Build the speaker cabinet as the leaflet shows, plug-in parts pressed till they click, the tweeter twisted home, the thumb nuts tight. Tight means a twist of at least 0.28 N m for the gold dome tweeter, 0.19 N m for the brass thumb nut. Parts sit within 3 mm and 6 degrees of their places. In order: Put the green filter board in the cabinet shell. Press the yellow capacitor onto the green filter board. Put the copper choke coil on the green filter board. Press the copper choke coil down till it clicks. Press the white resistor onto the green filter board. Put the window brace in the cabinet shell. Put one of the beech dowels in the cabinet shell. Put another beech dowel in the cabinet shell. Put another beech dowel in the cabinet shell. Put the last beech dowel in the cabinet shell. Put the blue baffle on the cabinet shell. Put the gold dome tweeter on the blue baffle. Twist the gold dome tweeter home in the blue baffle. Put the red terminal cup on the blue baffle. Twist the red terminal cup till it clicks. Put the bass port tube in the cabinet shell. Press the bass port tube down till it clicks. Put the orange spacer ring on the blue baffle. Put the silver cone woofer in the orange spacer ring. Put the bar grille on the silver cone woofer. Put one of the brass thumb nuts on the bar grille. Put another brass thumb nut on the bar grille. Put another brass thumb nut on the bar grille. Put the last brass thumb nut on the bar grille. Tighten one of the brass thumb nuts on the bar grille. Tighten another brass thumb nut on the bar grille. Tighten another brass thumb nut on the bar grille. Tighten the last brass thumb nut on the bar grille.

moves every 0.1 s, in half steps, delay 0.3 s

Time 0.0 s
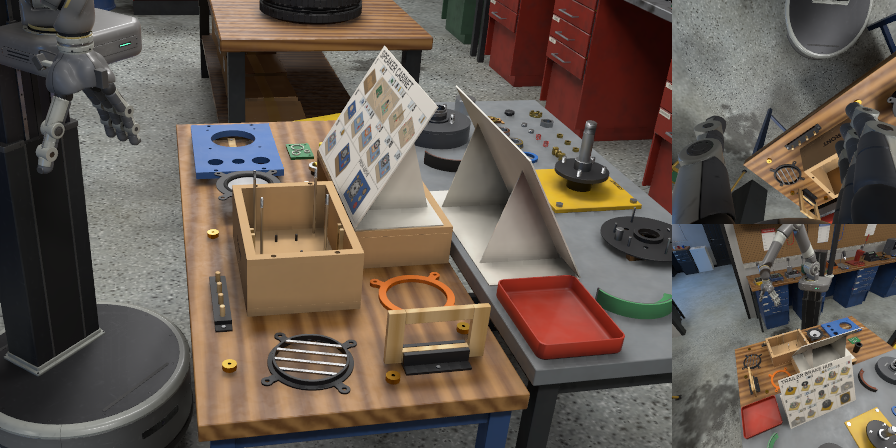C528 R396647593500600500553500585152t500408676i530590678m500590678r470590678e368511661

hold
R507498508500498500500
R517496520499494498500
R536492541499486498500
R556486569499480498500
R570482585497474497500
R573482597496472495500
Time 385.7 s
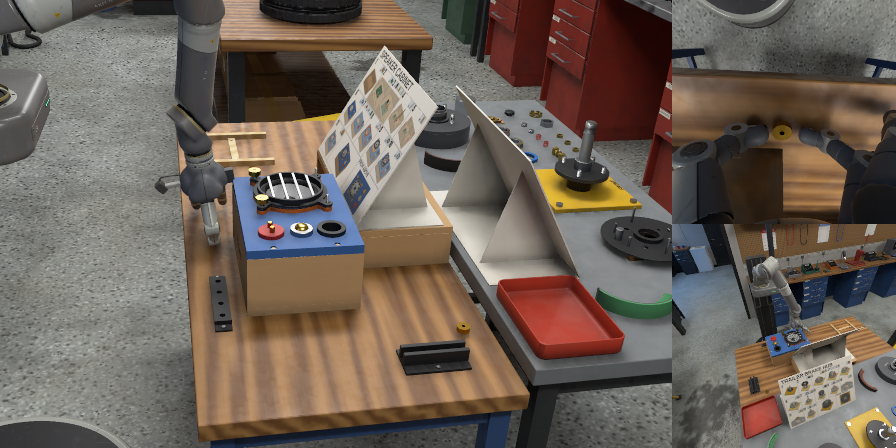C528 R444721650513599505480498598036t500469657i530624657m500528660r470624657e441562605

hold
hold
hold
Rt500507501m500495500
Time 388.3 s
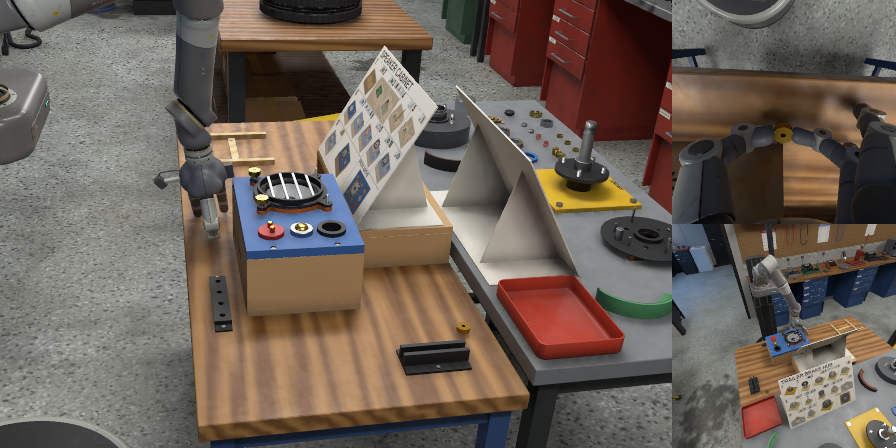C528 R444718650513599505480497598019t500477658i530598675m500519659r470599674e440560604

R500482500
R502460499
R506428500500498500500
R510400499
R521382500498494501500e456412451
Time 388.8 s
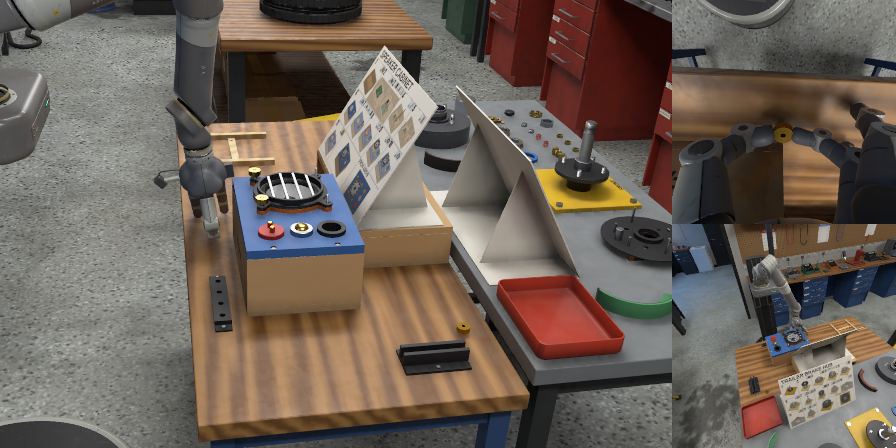C528 R444717650513599505480497598019t500477658i530595676m500519659r470595676e439559603

R534380500499492502500e461426432
R552394499499488502500e472450427
R570410502501482502500e487476431
R595434503501476502500e509506439
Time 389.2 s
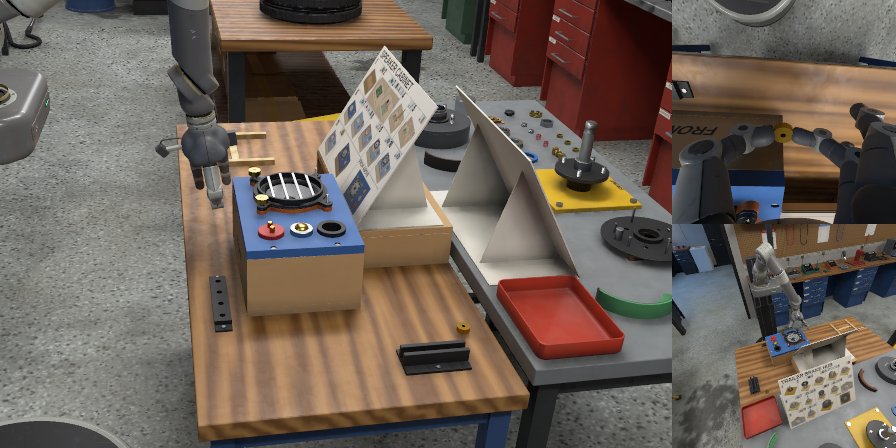C528 R447696650514599506477498597019t500477658i530594676m500519659r470595676e431542597

R618462502498470501500e529536451
R628484503498468501500
R629496505501470502500
R614502503502472499500
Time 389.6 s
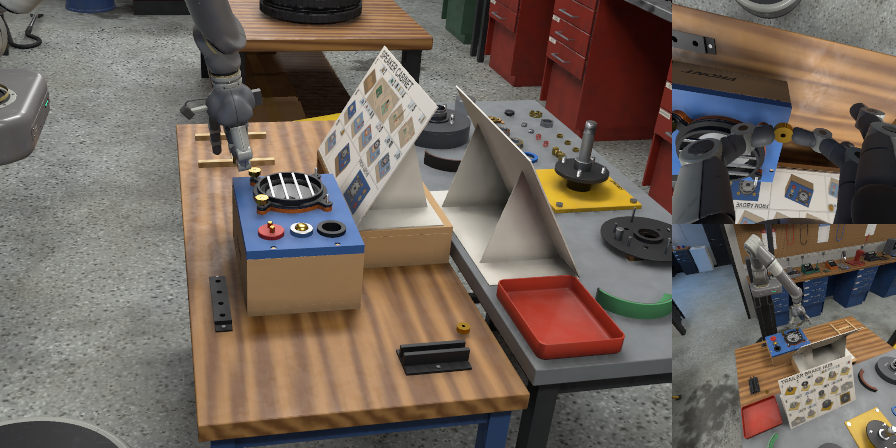C528 R462676651512599507465497593019t500477658i530594676m500519659r470595676e428535583

R595504503501476498500
R565504501499482498500
R538502501499490498500
R517500501499496498500
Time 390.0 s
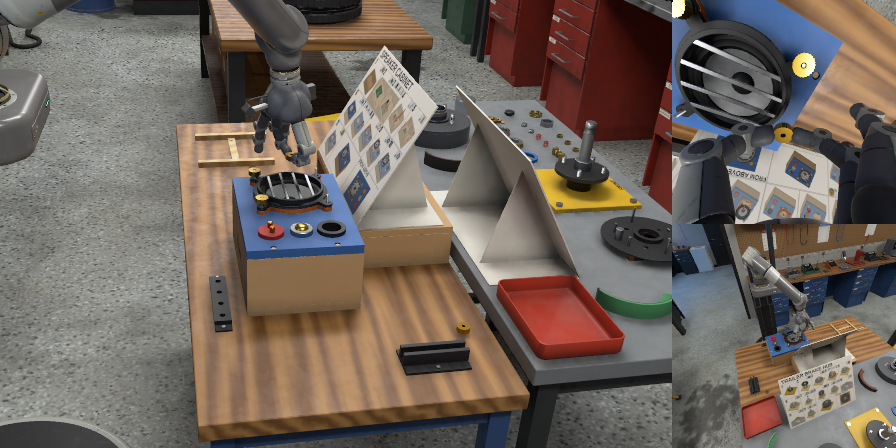C528 R489674651508599509444497583019t500477658i530594676m500519659r470595676e437549577

R506500500
R504500501
hold
hold
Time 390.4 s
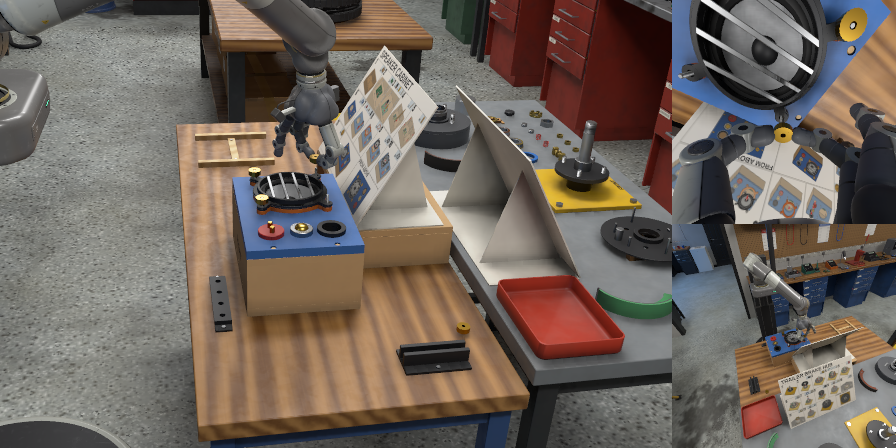C528 R499675652508599510437497577019t500477658i530594676m500519659r470595676e440555578

hold
hold
R498506501500498500500
R498514499
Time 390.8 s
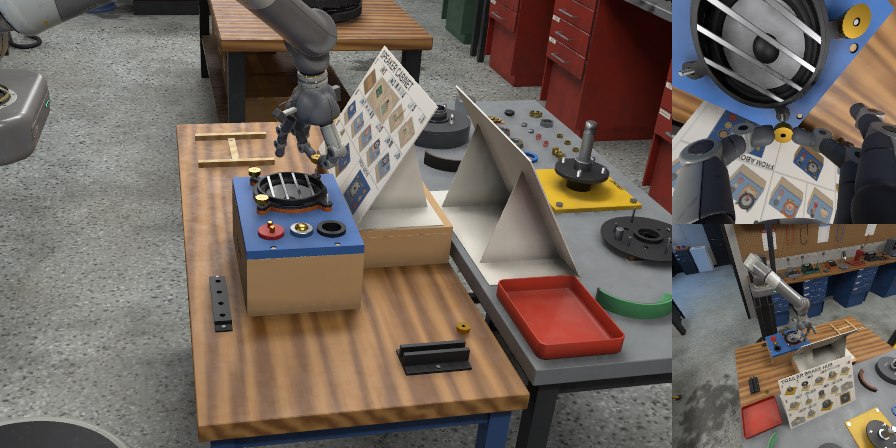C528 R499675652508599510437498577019t500477658i530594676m500519659r470595676e441555579

R498518499
R500516500
R500514500
R500512500
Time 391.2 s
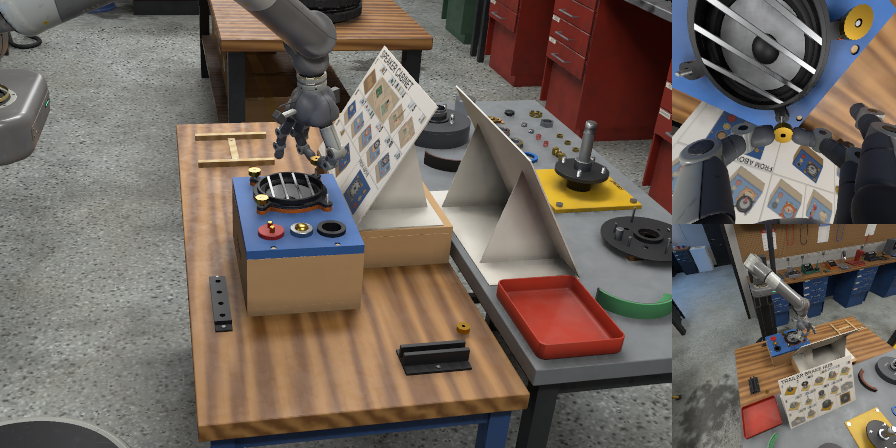C528 R499676652508599510436498577019t500477658i530594676m500519659r470595676e441556579

hold
R500502500
hold
hold
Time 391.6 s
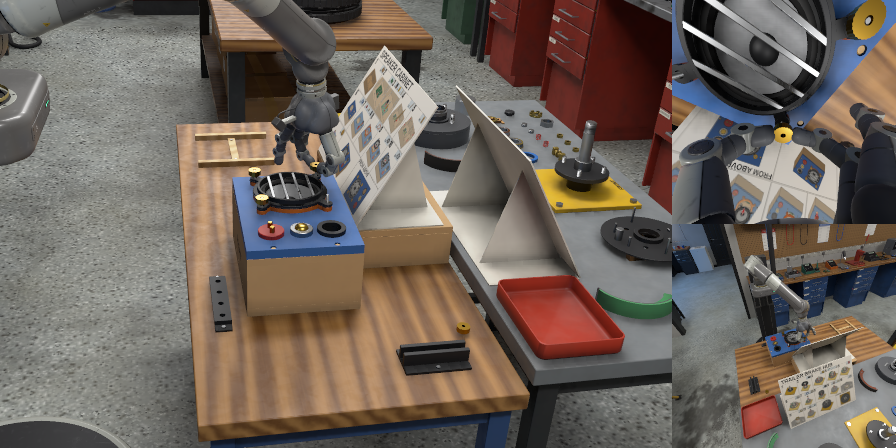C528 R499680652508599510436498577019t500477658i530594676m500519659r470595676e442558579

R499500498
hold
R500500500
hold
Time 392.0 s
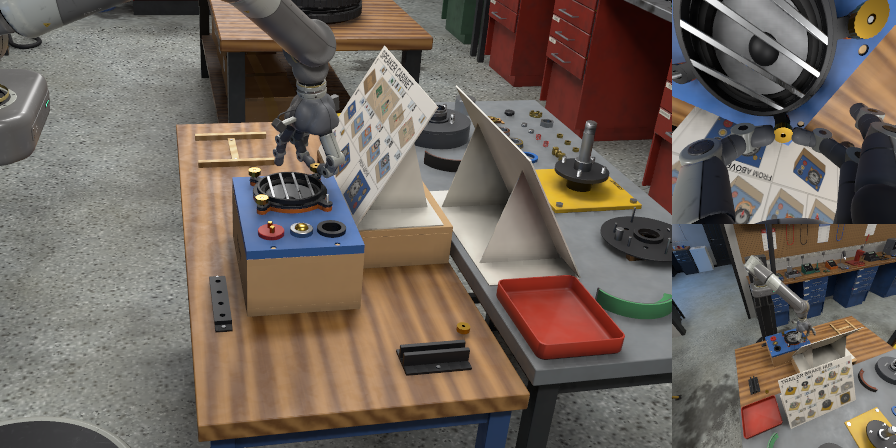C528 R499680652508599510436498577019t500477658i530594676m500519659r470595676e442558579

hold
hold
Rt500504498m500495498
R500498500t500499500m500499500e501504489
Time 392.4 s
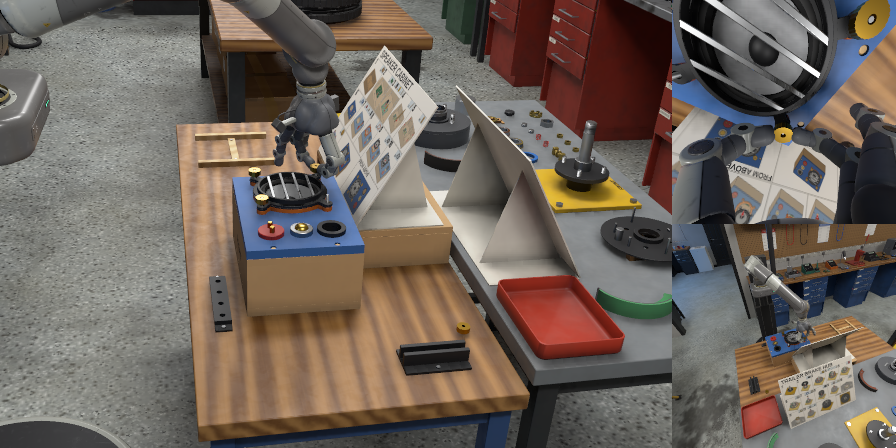C528 R499680652508599510436498577019t500477658i530594676m500519659r470595676e442558579

Rt500498500m500501500e502504491
R499496498t500497500m500502500
R498484501t500496500m500504499
R498474501i500502499m500504500r500502499
R500474500t500498500i500512494r500512494
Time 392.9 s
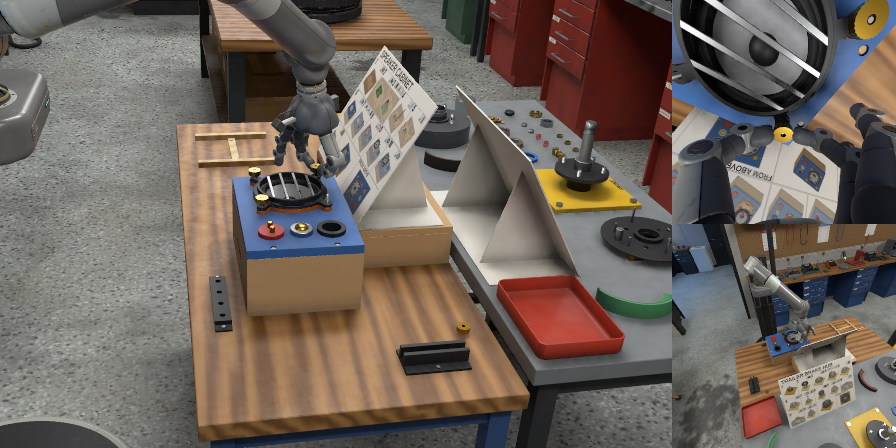C528 R499680651508599510436497577021t500475658i530594676m500520660r470595676e442559578

R500480500i500516491m500502500r500519489
R500486500i500521488r500519488
R500492500i500515491m500501500r500516489
Ri500511492r500512491
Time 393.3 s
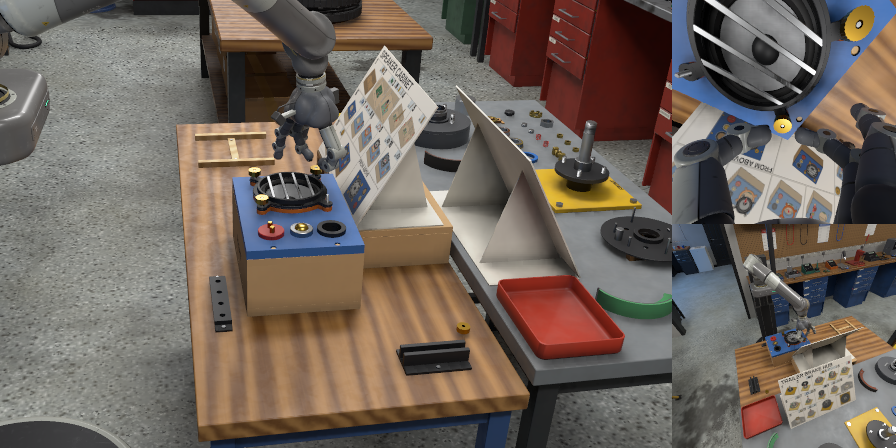C528 R499676652508599510436498577029t500472658i530597674m500524660r470598675e441556578

Ri500508494r500509493
Ri500506495
hold
hold
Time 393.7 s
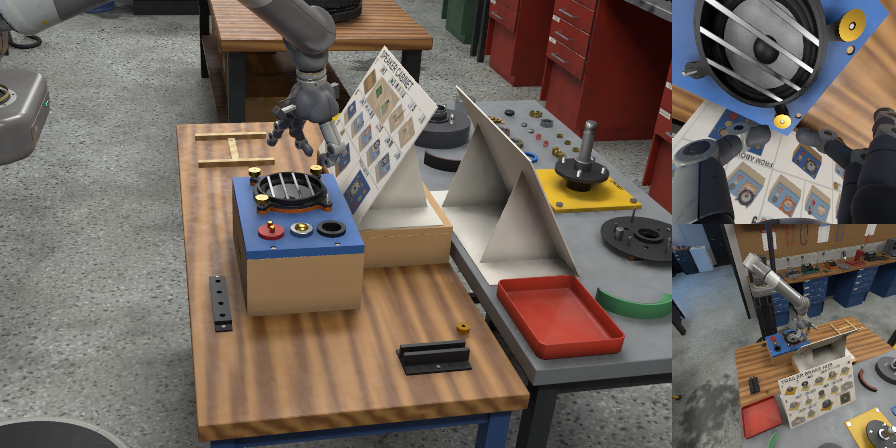C528 R499674652508599510436498577030t500472658i530618662m500525660r470619661e440555578

R500500485500502500500t500498500m500503500
R500500465500506500500
R501500433500510500500m500503500
R499500406501514502500
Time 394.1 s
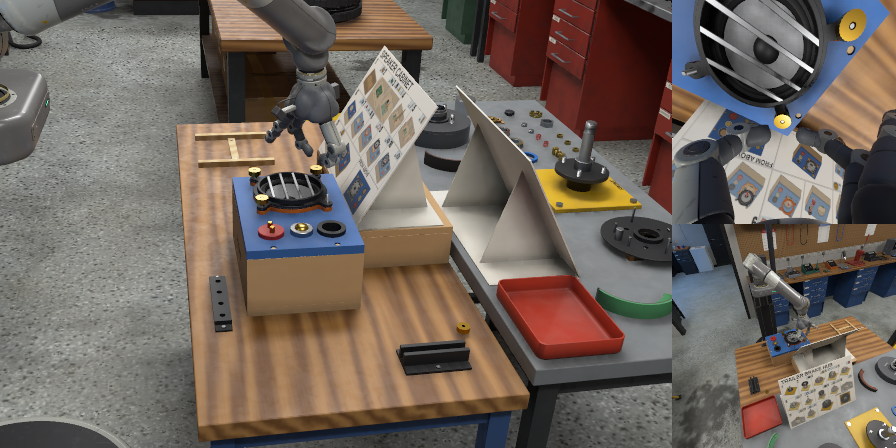C528 R499674652508599510436498577030t500472658i530624657m500525660r470624658e440555578

R497500388499516502500t500499500
R498500382499518502500e477482430
R499500379499518502500
R498502377499518502500
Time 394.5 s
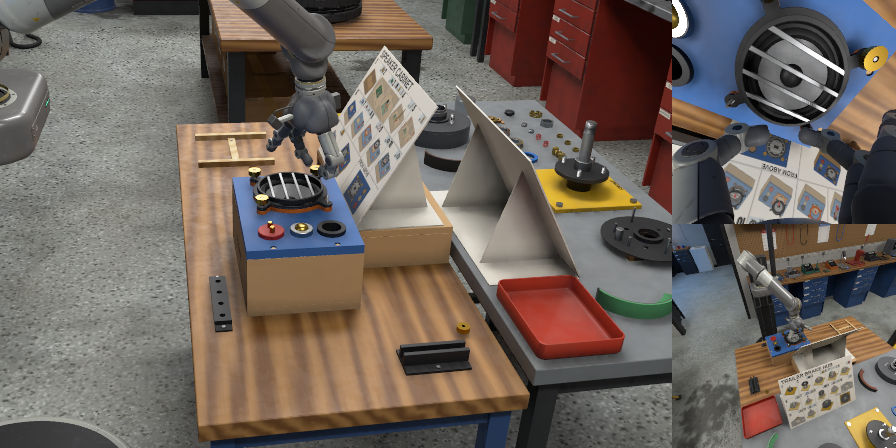C528 R499674635508599509443497582035t500470658i530624657m500528660r470624658e438551569

R499502379499518502500
R499502379497518505500
R499504379497518505500e472498442
R499504379499518502500e470500442
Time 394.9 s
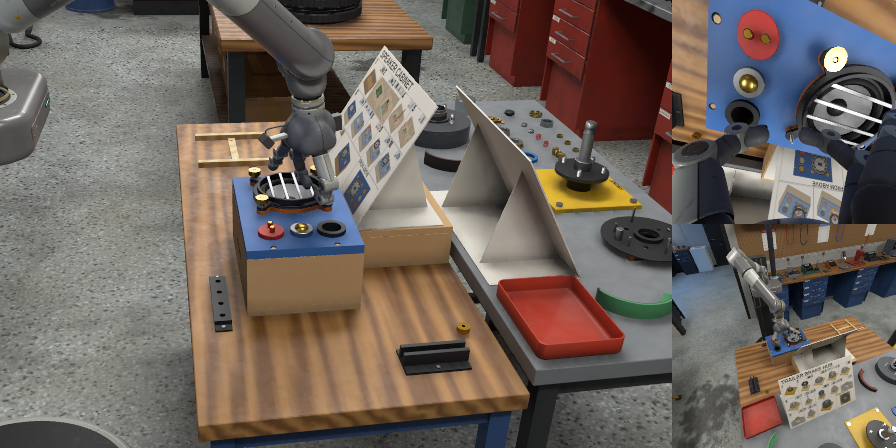C528 R499674608508599507455497589035t500470658i530624657m500529660r470624658e432547554

R497508380499518502500e471502446
R499510379499518502500e474506449
R499516381499518502500e477512453
R499520381499518502500i500500499e480518456
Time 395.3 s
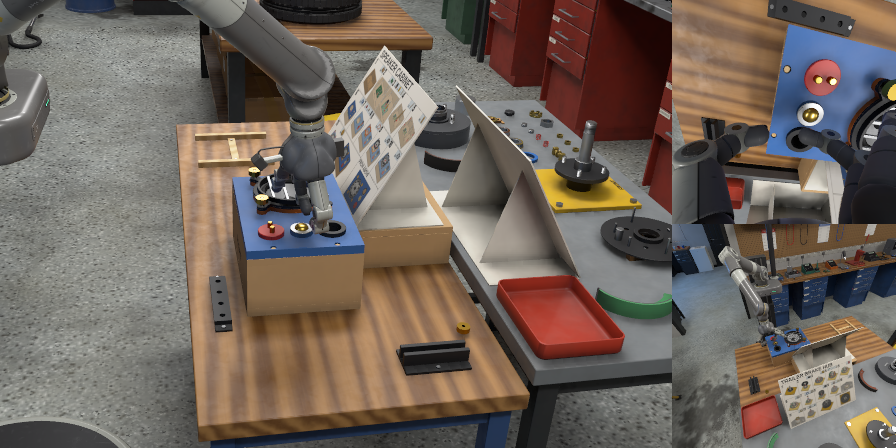C528 R498675580507600505468497595036t500470658i530624657m500529660r470624658e425546541

R498526382499518502500e483524457
R498530384499518502500i500501499e487530458
R499536385499518502500e490536459
R501540385499518502500
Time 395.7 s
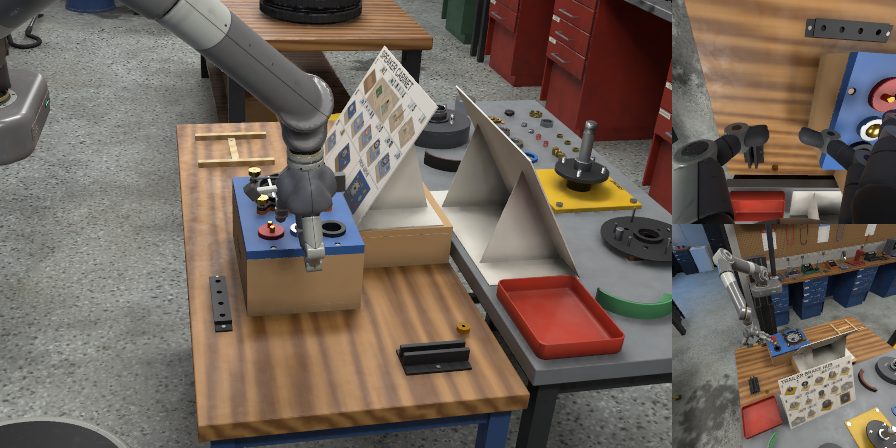C528 R498679554505600504482497598036t500470658i530624658m500529660r470624658e420548530

R499542385499518502500
R499540385499516502500
R499540385499516502500
R499540387501518502500
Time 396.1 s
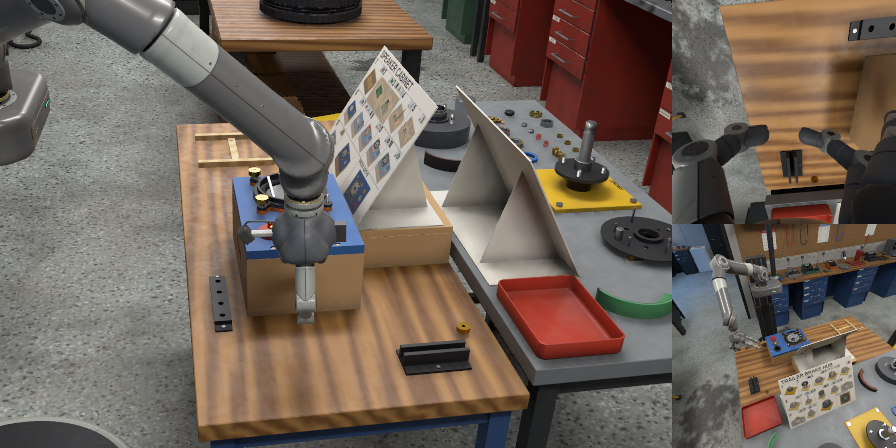C528 R498687528503600503496497600036t500470658i530625656m500529660r470624658e417557521

R499540385498518501500e495562468
R499538392498516501500
R499532406498514501500
R501526427498512501500
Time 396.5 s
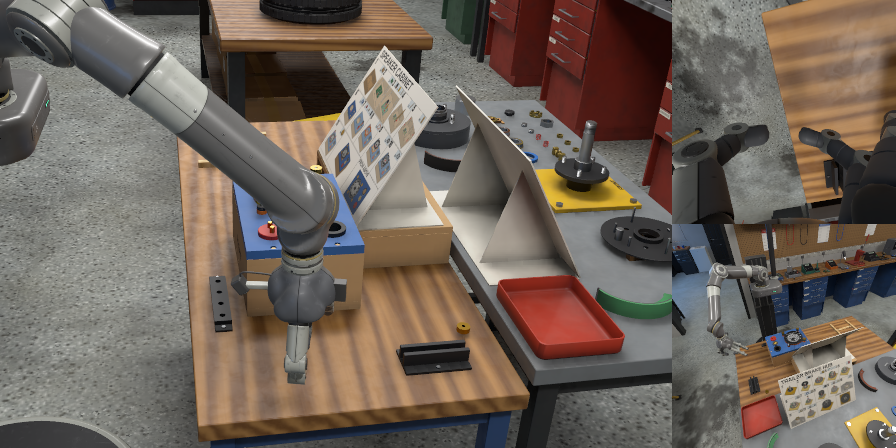C528 R497695506501600504507496600036t500470658i530625657m500529660r470624658e416569514

R500518452498508501500
R500510471
R500502487
hold
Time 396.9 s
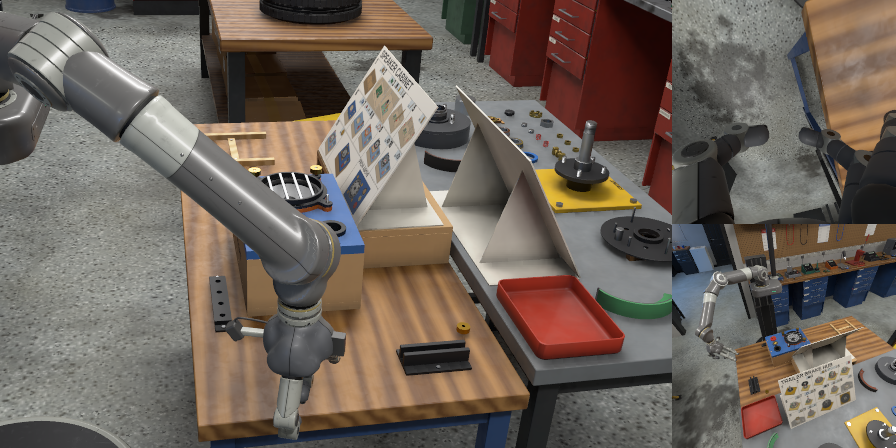C528 R497703483500600503519497598036t500470658i530625657m500529660r470624658e416582509

hold
R500500500
B501500501
B508500509
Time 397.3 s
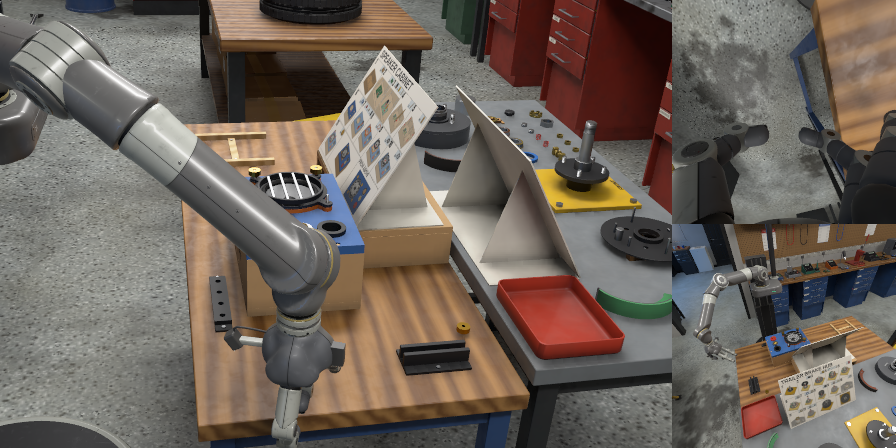C528 R497704481501600503519497598036t500470658i530625657m500529660r470624658e417585509

B520500523
R506502505 B534501539
R509502508 B545502552
B554503561
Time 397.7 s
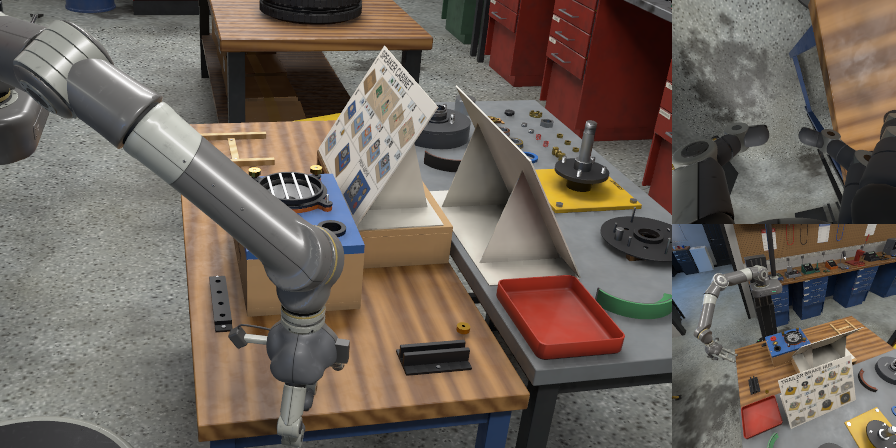C528 R501704483501600503518497598036t500470658i530625657m500529660r470624658e419585510

B558503566
R501500502 B559504566
B556503564
B549503555
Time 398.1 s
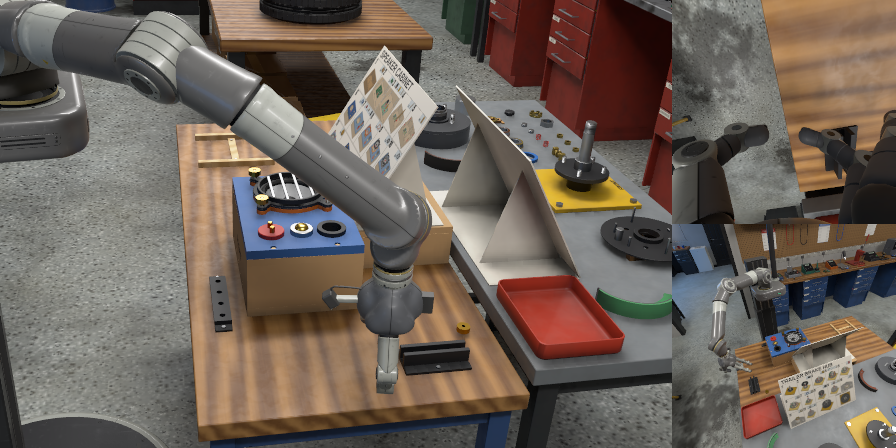C528 R535704518500600503501497600036t500470658i530625657m500529660r470624658e446585528

B540502545
R497498497 B527501530
R496498493 B513501514
R495498491502502499500
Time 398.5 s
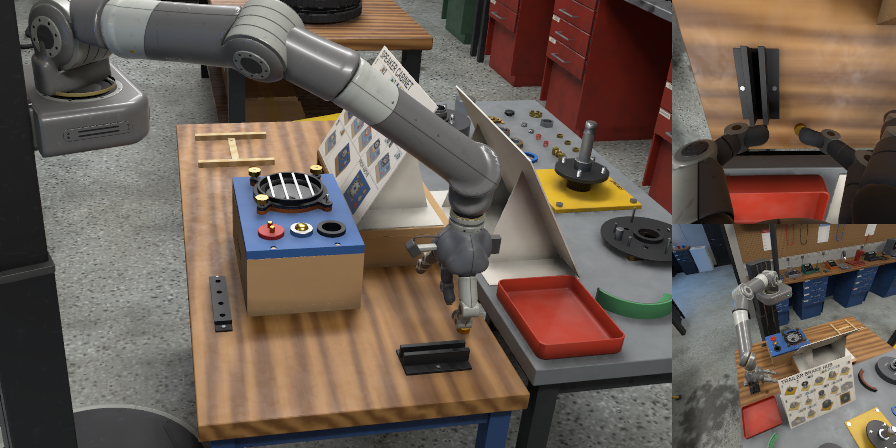C528 R566704563499600502482498598036t500470658i530625657m500529660r470624657e478585556

hold
hold
hold
hold
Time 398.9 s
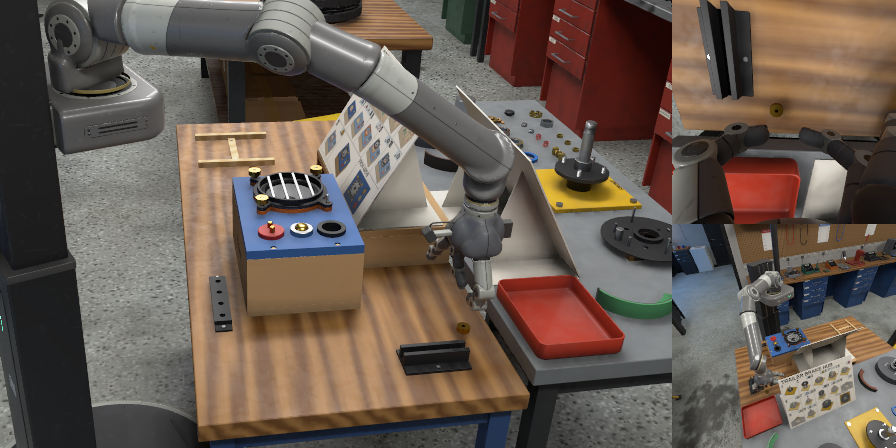C528 R571704571499600502479498598036t500470658i530625657m500529660r470624657e487585566

hold
hold
hold
R499510498 B500500500
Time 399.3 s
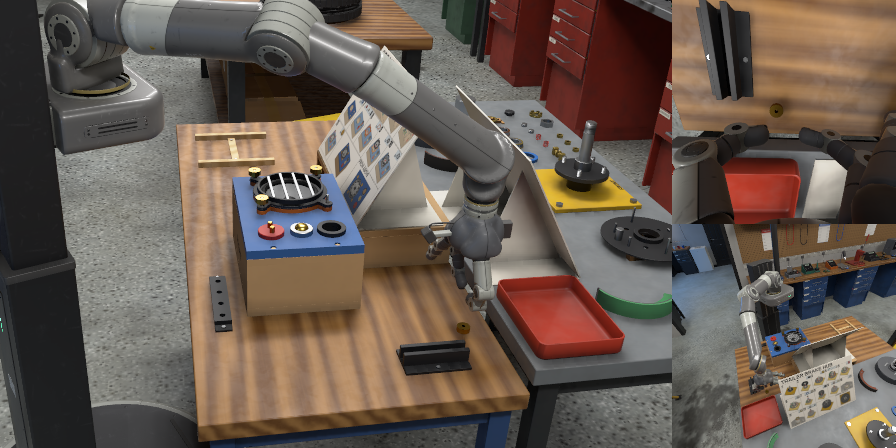C528 R571704571499600503479497598036t500470658i530625657m500529660r470624657e486585565

R500522494
R502534491
R502540491500502500500
R500532492
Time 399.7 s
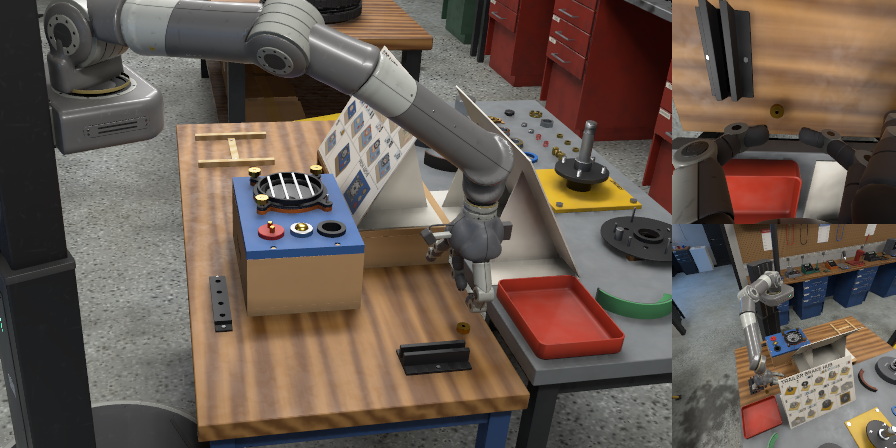C528 R571705571499600503479497598036t500470658i530625657m500529660r470624657e486585565

R500518494
R499508498
hold
R500500500
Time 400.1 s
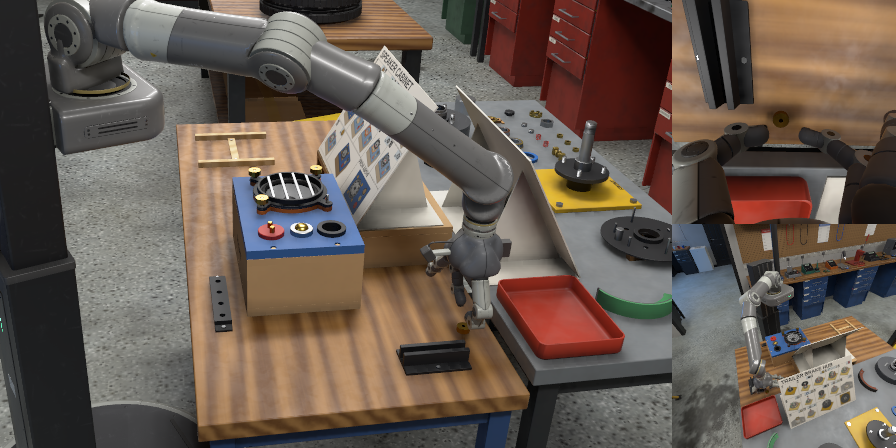C528 R572713569499600503480497598036t500470658i530625657m500529660r470624657e487592566

hold
hold
R500500500
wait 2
R498510501
R498522499
R499530498
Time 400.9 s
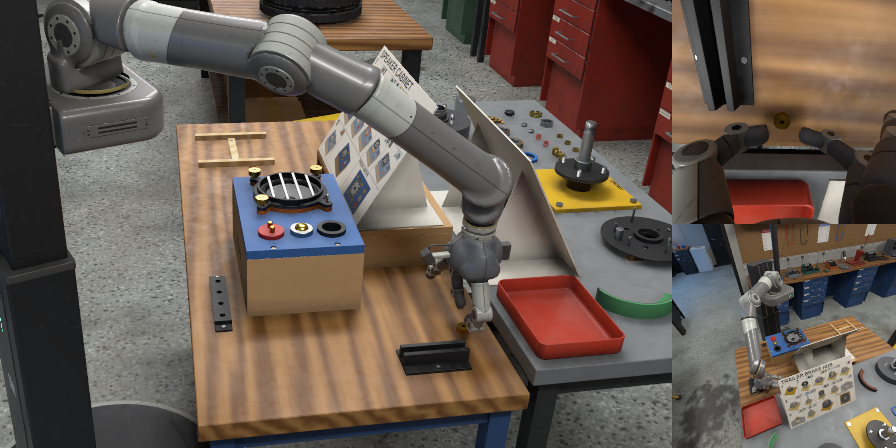C528 R572714569499600503480497598036t500470658i530625657m500529660r470624657e487593566

R500530500
R501524502
R500514500
R500506500
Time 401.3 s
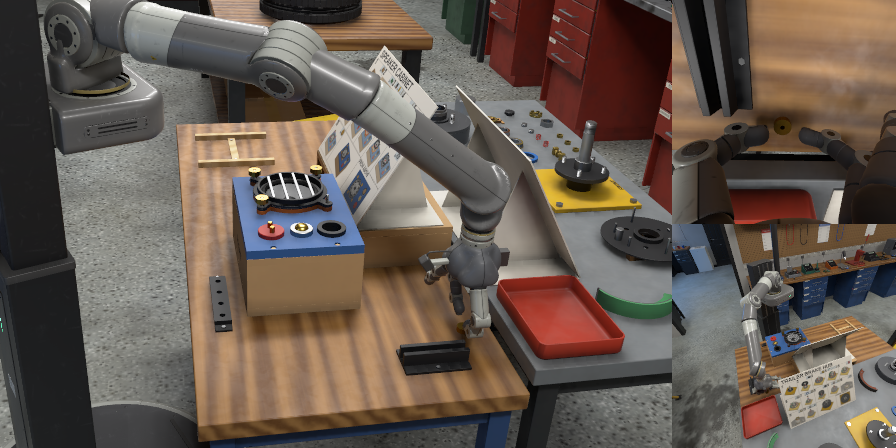C528 R571718569499600503480497598036t500470658i530625657m500529660r470624657e488596567

R500502500
hold
hold
hold
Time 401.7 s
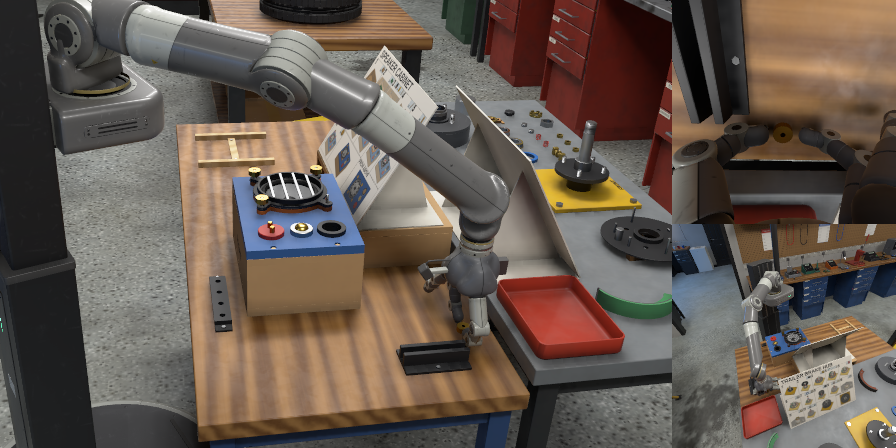C528 R571721569499600503480497598036t500470658i530625657m500529660r470624657e488600568

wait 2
Rt500505500m500495500
hold
Rm500495500
Rt500503500m500495500
Rt500502500m500495500
Rt500503500m500495500
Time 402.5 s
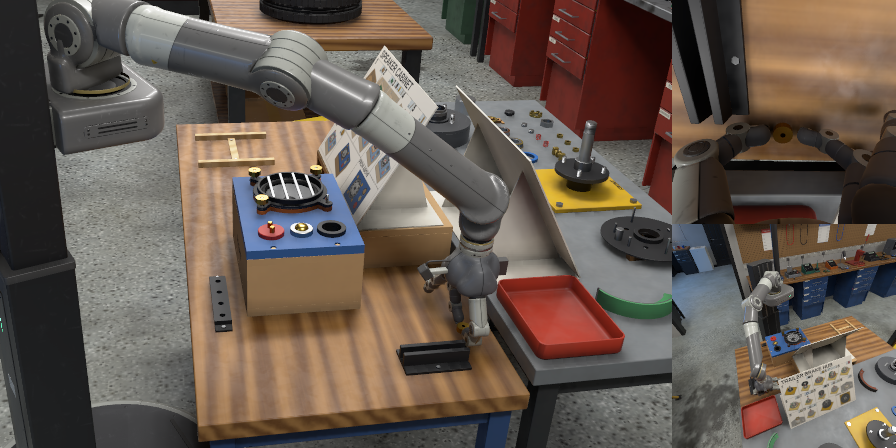C528 R571722569499600503480497598030t500472658i530625657m500525660r470624657e488600568

Rt500503500m500495500
Rt500500499m500498499
Rt500502498i500496504m500495497r500497503
Rt500505497i500493506m500491495r500493506
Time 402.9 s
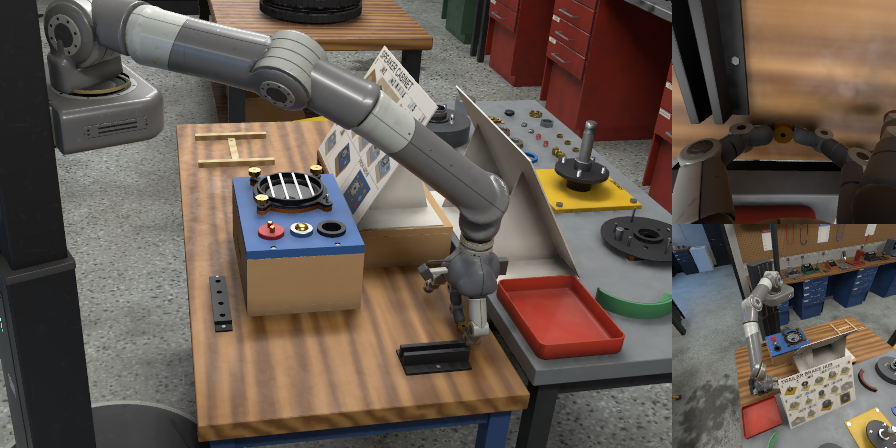C528 R571721569499600503480497598022t500475658i530625657m500520660r470624657e488600568

R500496500t500506497i500493506m500489495
R500488500t500507497i500492506m500489495r500492506
R500484500i500492506r500492506
R500486500t500508497i500492506m500490496r500492506
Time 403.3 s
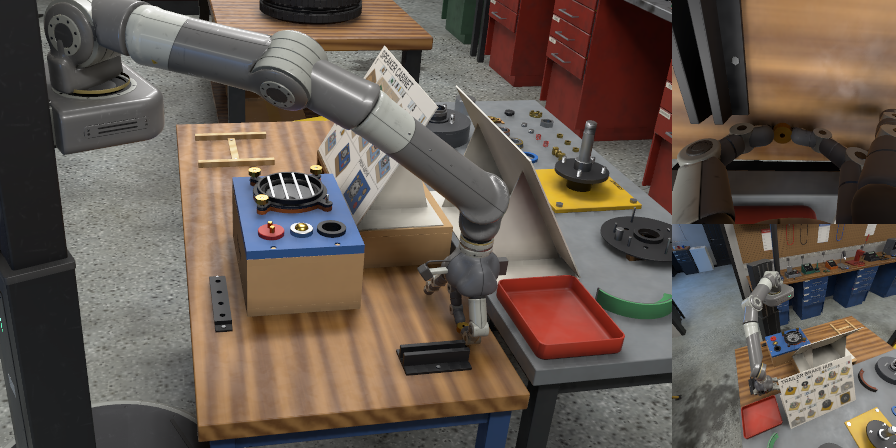C528 R571722569499600503480497598019t500476657i530621661m500518659r470620661e488600568

R500490500i500492505r500492505
R498494501i500492505r500492505
Ri500492505r500493504
R500498500i500492505m500489495r500493504
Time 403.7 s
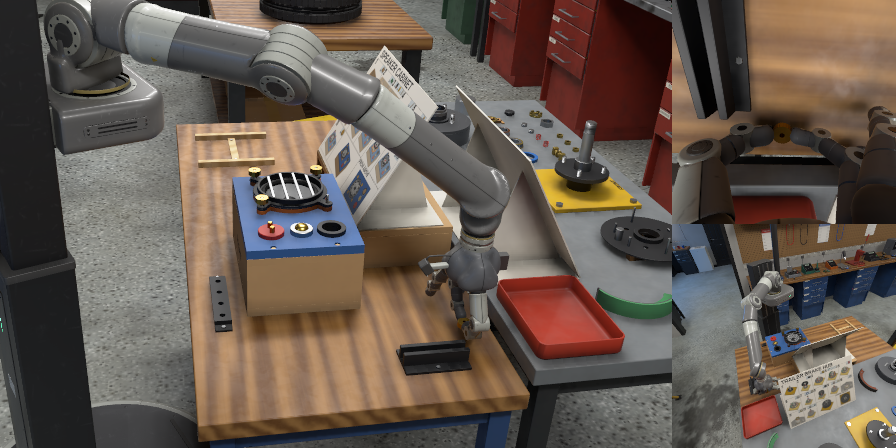C528 R571719569499600503480497598019t500476658i530612667m500518659r470611668e488597567

hold
Ri500496502r500495503
hold
hold
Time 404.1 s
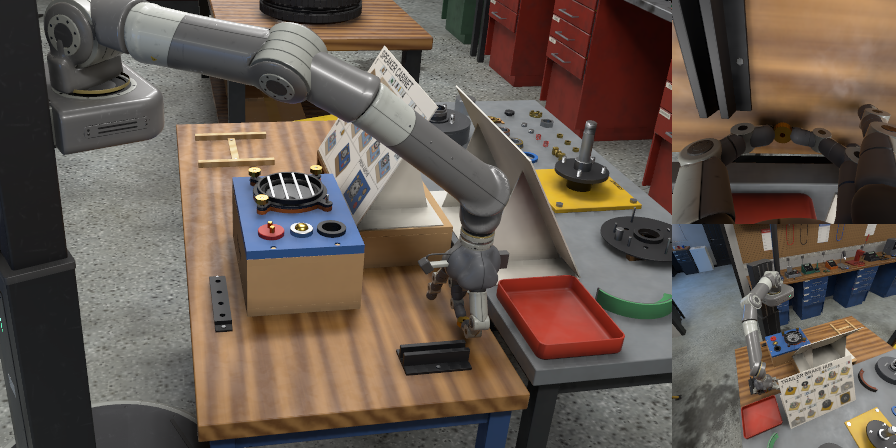C528 R571718569499600503480497598018t500476658i530602673m500518660r470602673e488596567

R490486503500512500500i500498501r500499500
R479470506500526500500
R465452509498544499500
R452444515498560501500i500498500r500498501e477408480
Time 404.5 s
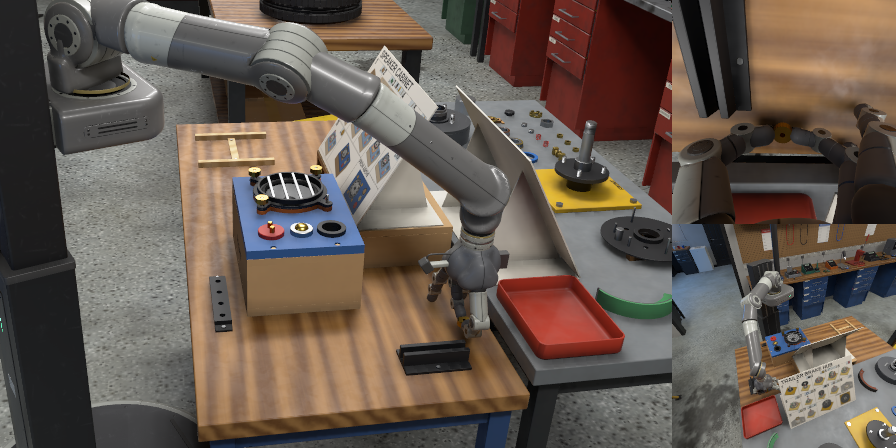C528 R571718569499600503481497598018t500476658i530599675m500518660r470599675e488596567

R444440521500572500500e479394500
R438442523500580500500e485380540
R435442528501584502500i500498501r500498500e489380574
R434440530501590502500e485390580
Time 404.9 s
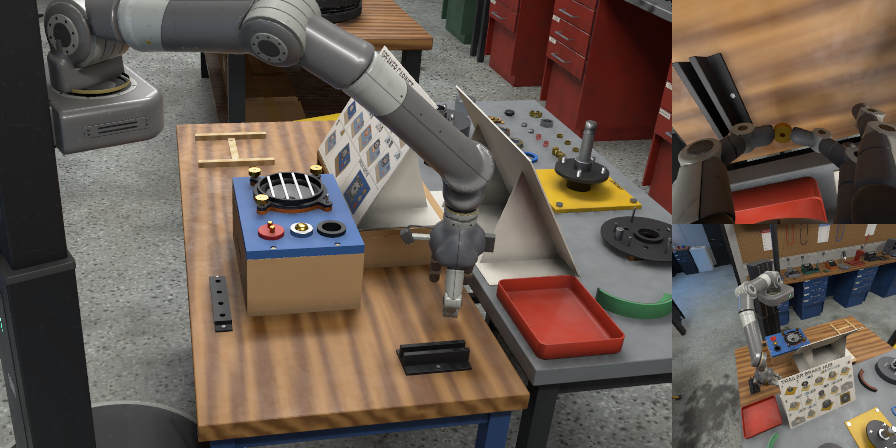C528 R564709571501600502512498599018t500476658i530597676m500518660r470598675e485580563

R434436530501594502500e475402570
R435438532501596502500e469414564
R436446538499596502500e468426566
R438456544499596504500
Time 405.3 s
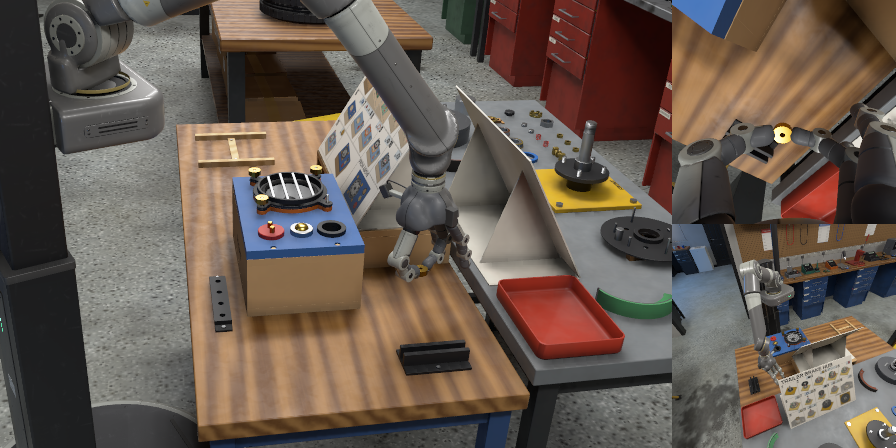C528 R550696577503600500570498571018t500476658i530595676m500518660r470595676e481554576

R439466548501596504500
R441474547501598504500
R444480548501598504500
R445482552501598502500
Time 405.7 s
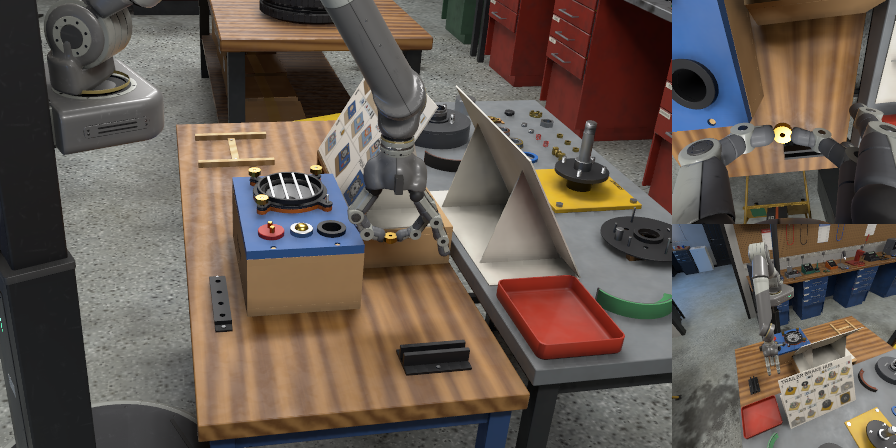C528 R534683586502600498600498495018t500476658i530594676m500518660r470595676e474536591

R447484554499596502500
R448482556501596504500
R451484559501596504500
R453486560501596502500
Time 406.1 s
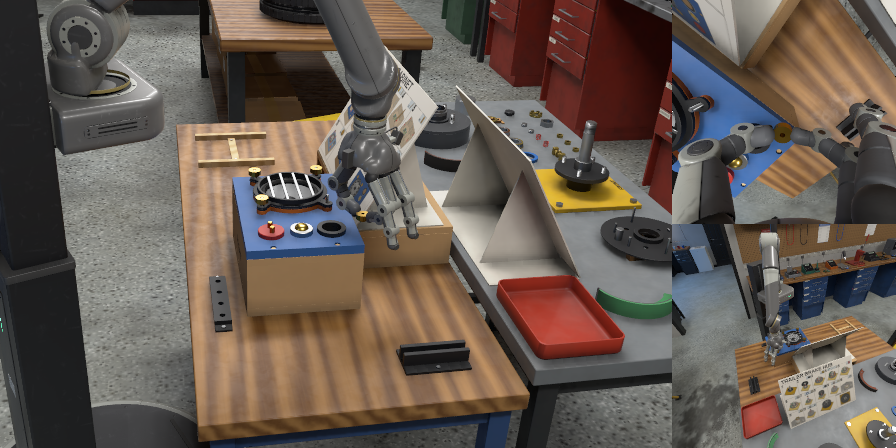C528 R521678597500600499569499427018t500476658i530594676m500518660r470595676e467528606

R457488559501590502500
R463494551501578502500
R472502540501560502500
R485504526502538499500
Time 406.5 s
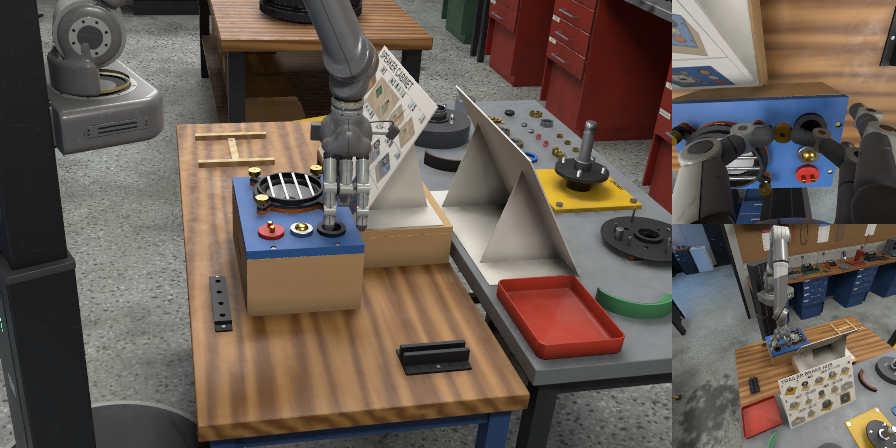C528 R511675610498600500501500400018t500476658i530594676m500518660r470595676e460523621

R492502515502520499500
R496500507500510500500
hold
R498500501
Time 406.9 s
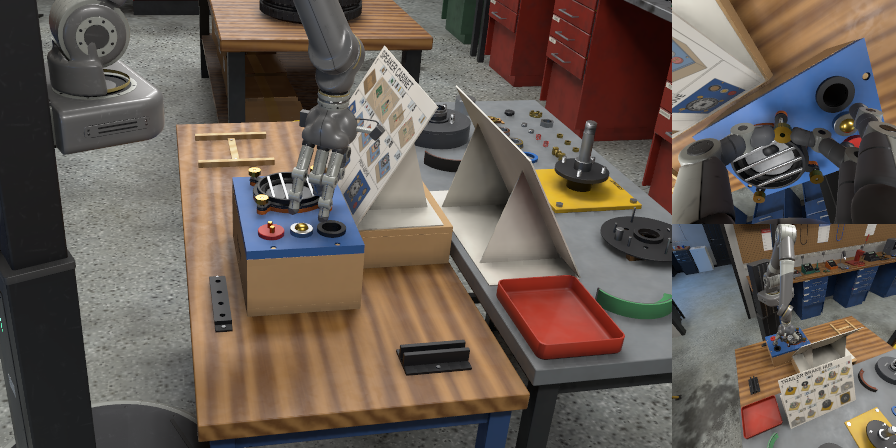C528 R506675618498600502462501408018t500476658i530594677m500518660r470595676e456522629

hold
hold
hold
hold
